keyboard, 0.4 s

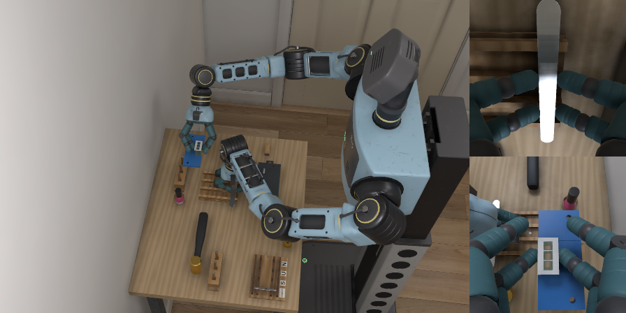R -110 1455 1030, -7 74 -67, -99 0 11, 36, tips 19 -26 131, 19 26 131, -19 17 130, -19 -16 130. L 3 1598 975, 0 100 0, 99 0 -11, 14, tips 19 15 109, 19 -15 109, -19 -15 109, -19 15 109. Base. Camera 1606, 0 82 57, 100 0 0

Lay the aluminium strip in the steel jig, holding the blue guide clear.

L> x10 thumb 0 -6 0 index 0 6 0 middle 0 6 0 ring 0 -6 0
